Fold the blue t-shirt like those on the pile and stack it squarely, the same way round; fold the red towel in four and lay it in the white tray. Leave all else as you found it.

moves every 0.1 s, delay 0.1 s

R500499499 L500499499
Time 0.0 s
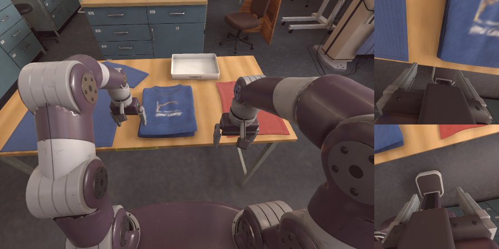C553 R535621322500600500600500502094e544531262 L440643358500600499600500503094e446546302 E499552

E508500
E528500
E557500
E589499
E618499
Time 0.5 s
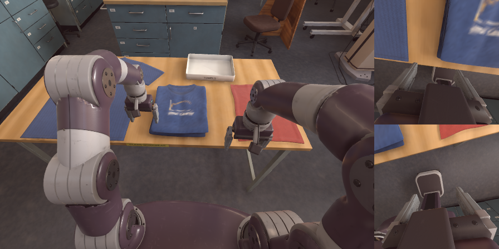C553 R552621314500600500599500483094e550531253 L466643367500600499599500484094e461546311 E510552

E641499
E654499
E659499
E653499
E637500
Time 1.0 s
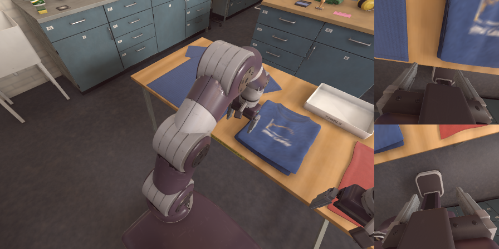C552 R597621250500600500558500418094e552531208 L574643348499600499558500418094e531546313 E555552

E613500
E581500
E547500
hold
hold
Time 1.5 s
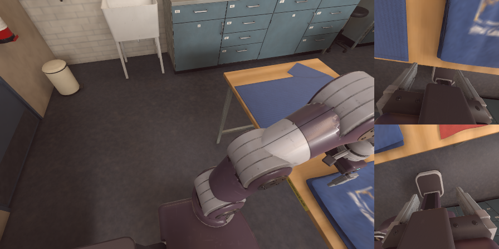C552 R597621207500600500519500402094e539531188 L617643306499600500519500402094e563546291 E579552

hold
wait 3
E498499
E484499
E458498
E426496
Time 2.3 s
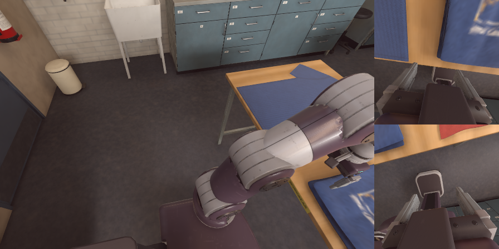C552 R598621212500600500523500403094e541531190 L613643311499600499524500403094e560546294 E577552

E394495
E368493
E350493
E342492
E344492
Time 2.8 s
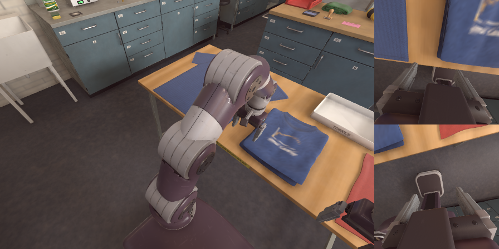C550 R586622277500600500579500439094e555532225 L535644365500600499579500439094e504547318 E538550

E356493
E378494
E408495
E442497
hold
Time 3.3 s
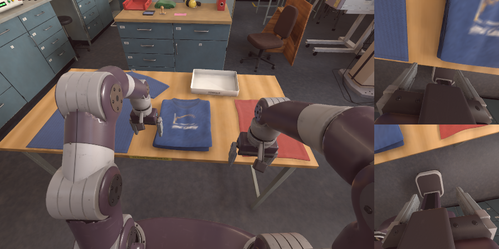C548 R541623319500600500600500496094e546533258 L449645360500600499600500496094e450547304 E502548

hold
hold
hold
hold
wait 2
B500503500
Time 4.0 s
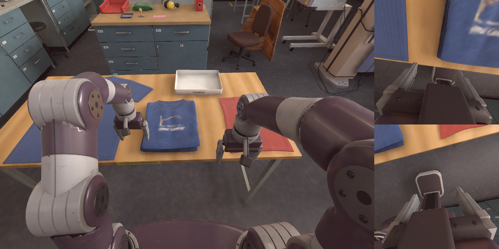C548 R537623320500600500600500500094e545533260 L443645358500600499600500500094e447547302 E500548

B501509500
B502517501
B503524501
B503532501
B504539502
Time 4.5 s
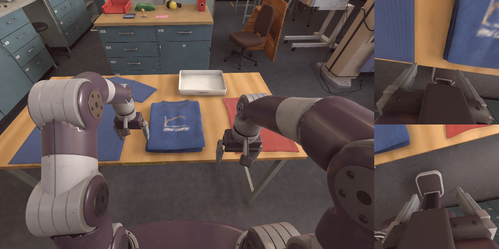C548 R536623320500600500600500500094e544533260 L443645358500600499600500500094e446547302 E500548

B505546502
B505551502
B505557503
B506561503
B507566503
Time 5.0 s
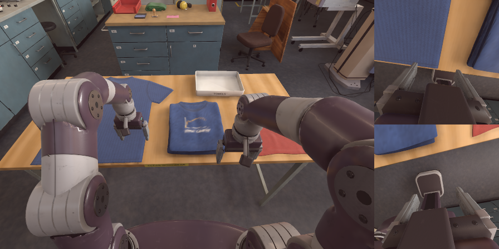C548 R537623320500600500600500500094e544533260 L443645358500600499600500500094e447547302 E500548

B507569503
B507571503
B507572503
B507573503
B508573503
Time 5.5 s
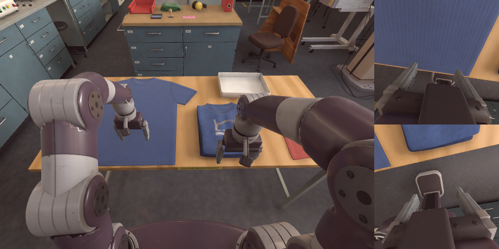C548 R537623320500600500600500500094e544533260 L443645358500600499600500500094e447547302 E500548

B508571503
B507571503
B506568503
B506564503
B506559503
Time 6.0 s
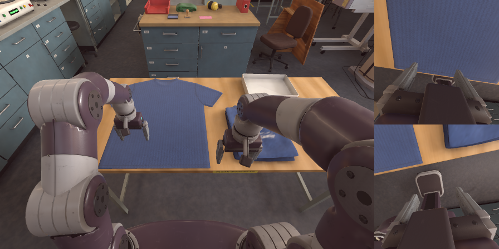C548 R537623320501600500600499500094e546533260 L443645358501600499600499500094e448547302 E500548

B506555503
B505550502
B504543502
B504536502
B503529501
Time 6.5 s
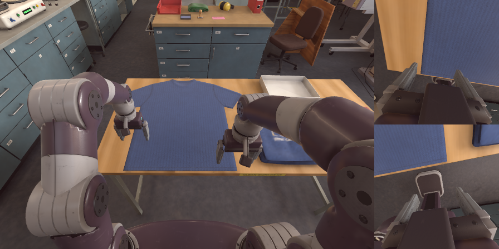C548 R537623320501600500600499500094e546533260 L444645358501600499600499500094e448547302 E500548

B502521501
R502500499 B501514501
hold
hold
hold
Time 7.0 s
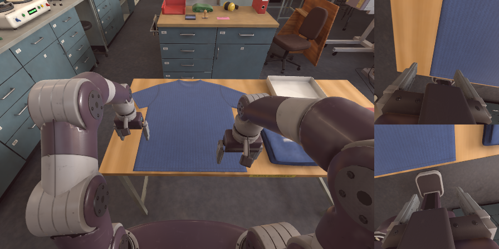C548 R537623320500600500600500500094e545533260 L443645358500600499600500500094e448547302 E500548

hold
hold
hold
R500497499 L500497499
R501492499e500492500 L501491499e500492500
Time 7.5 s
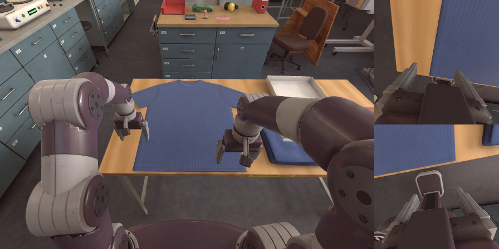C548 R537623320500600500600500500094e545533260 L443644358500600499600500500094e447547302 E500548

R500483499e500483500 L500483499e500483500
R500476499e500478500 L500476499e500478500
R500473498e500477498 L500473499e500477498
R500474498e500477499 L500474499e500477498
R500476499e500477500 L500475499e500477500
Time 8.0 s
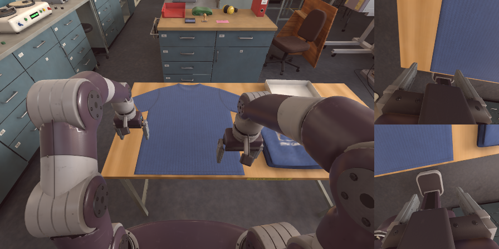C548 R537621320500600500600500500094e545532259 L443643358500600499600500500094e447547301 E500548

R500480499e500479502 L500479499e500478501
R500487499e500482503 L500487499e500483503
hold
hold
hold
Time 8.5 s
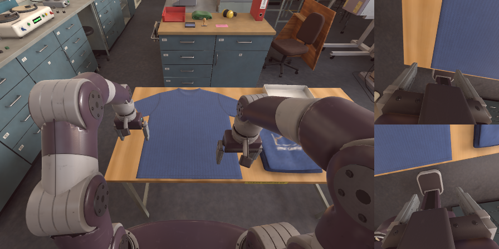C548 R537623320500600500600500500094e545533260 L443645358500600499600500500094e447548302 E500548

hold
hold
B500502500
B500510500
B501522500
B501534499
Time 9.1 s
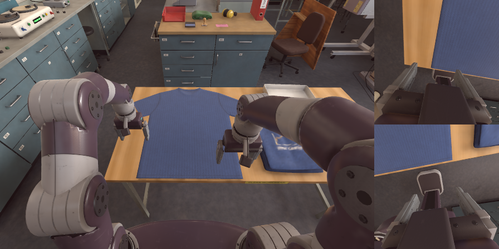C548 R536623320500600500600500500094e543533260 L442645358500600499600500501094e446547302 E500548

B501544499
L497500499 B501553499
R499499499 B502560499
B502564499
B502567499
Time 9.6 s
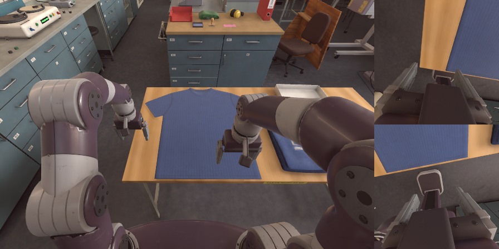C548 R537623320500600500600500500094e541533260 L443645358500600499600500501094e443547302 E500548

B502566499
B502564499
B502558499
B502551499
B501541499
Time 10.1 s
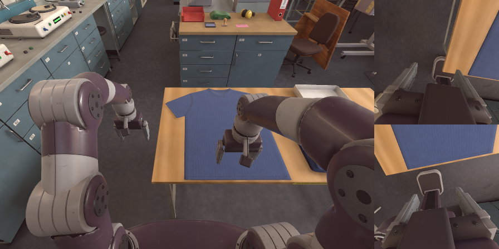C548 R537623320501600500600499500094e543533260 L444645358501600499600499500094e446547302 E500548

B501530500
B500518500
B500508499
B501504497
B502507492
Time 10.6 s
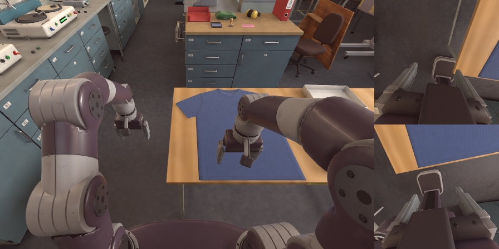C548 R538623320500600500600500500094e545533260 L444645358500600499600500500094e448547302 E500548

B502513486
B503519481
B505524476
B506529471
B506534467
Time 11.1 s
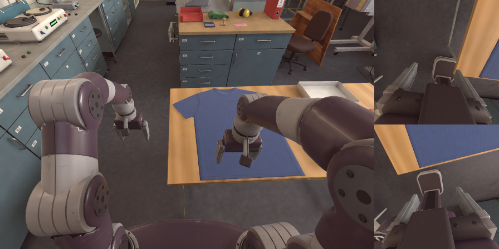C548 R537623320500600500600500500094e543533260 L443645358500600499600500500094e446547303 E500548

B507539462
B509543457
B510547453
B511551448
B512555445
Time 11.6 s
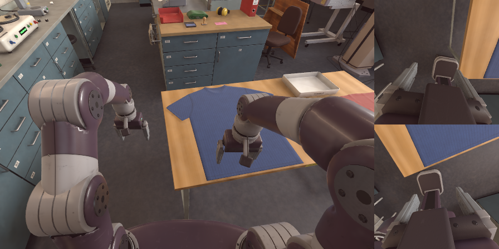C548 R537623320500600500600500500094e542533260 L443645358500600499600500500094e445547304 E500548

B513559441
B514562438
B515564435
B516567433
B516570430
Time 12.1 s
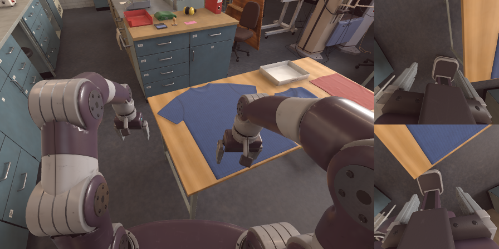C548 R537623320500600500600500500094e541533260 L443645358500600499600500500094e445547305 E500548

B517571429
B517572428
B518573426
B518574425
B518575425
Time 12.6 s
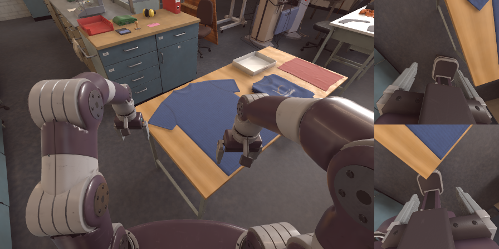C548 R537623321500600500600500500094e541533260 L443645358500600499600500500094e445547305 E500548

B517575425
B517574426
B518574425
B518572427
B517571428
